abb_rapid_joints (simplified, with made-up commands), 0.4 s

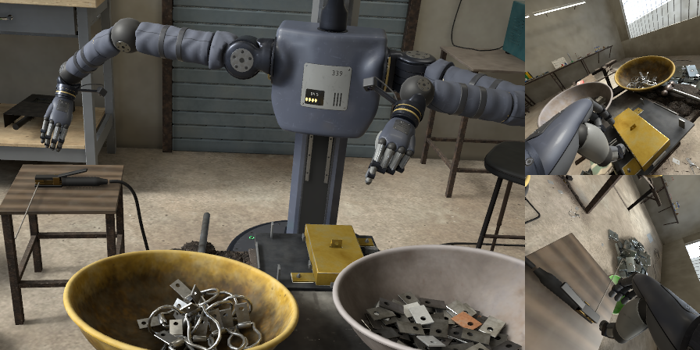R joints 4 97 -128 51 74 74 21, 18 -806 571, -2 -32 -95, 95 29 -12, 45, tips 15 17 124, 21 77 125, 4 77 125, -12 78 122, -28 79 109. L joints 85 58 -78 135 48 -67 84, 493 118 787, 21 -33 -92, -97 6 -25, 24, tips 15 -19 124, 15 -74 125, 7 -44 74, -10 -40 66, -22 -39 59. Torso joints 407. Base. Camera 1660 26 1296, -90 -10 -42, -14 99 6
T_ROB_R: MoveAbsJ [4.1,97.2,-128.0,50.5,74.2,74.1,20.7], v10, fine, tool0;
T_ROB_R: g_MoveTo 45.0;
T_ROB_R: Set_thumb [15.1,16.8,124.1];
T_ROB_R: Set_index [21.0,76.6,125.3];
T_ROB_R: Set_middle [4.2,76.9,125.3];
T_ROB_R: Set_ring [-12.4,77.8,121.6];
T_ROB_R: Set_little [-27.7,79.5,109.4];
T_ROB_L: MoveAbsJ [85.0,58.5,-78.0,134.7,47.8,-67.0,83.5], v10, fine, tool0;
T_ROB_L: g_MoveTo 24.2;
T_ROB_L: Set_thumb [15.3,-19.4,124.4];
T_ROB_L: Set_index [15.0,-73.6,125.0];
T_ROB_L: Set_middle [6.7,-43.6,73.9];
T_ROB_L: Set_ring [-9.8,-40.2,66.1];
T_ROB_L: Set_little [-21.5,-39.4,59.2];
Set_torso [407.3];
Set_base [0.0,0.0,0.0];

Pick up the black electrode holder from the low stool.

T_ROB_R: MoveAbsJ [4.4,98.1,-127.6,51.1,73.2,73.9,20.8], v150, fine, tool0;
T_ROB_R: g_MoveTo 45.4;
T_ROB_R: Set_thumb [15.2,16.5,124.2];
T_ROB_R: Set_index [21.0,77.3,125.1];
T_ROB_R: Set_middle [4.2,77.2,125.7];
T_ROB_R: Set_ring [-12.4,77.9,121.7];
T_ROB_R: Set_little [-27.7,79.3,109.4];
T_ROB_L: MoveAbsJ [85.6,58.4,-77.3,134.6,48.9,-67.5,83.2], v150, fine, tool0;
T_ROB_L: g_MoveTo 24.5;
T_ROB_L: Set_thumb [15.2,-19.2,124.5];
T_ROB_L: Set_index [14.9,-73.4,125.0];
T_ROB_L: Set_middle [6.7,-43.5,73.3];
T_ROB_L: Set_ring [-9.9,-40.3,65.9];
T_ROB_L: Set_little [-21.3,-39.3,59.2];
Set_torso [359.4];
Set_base [-0.1,0.0,0.0];
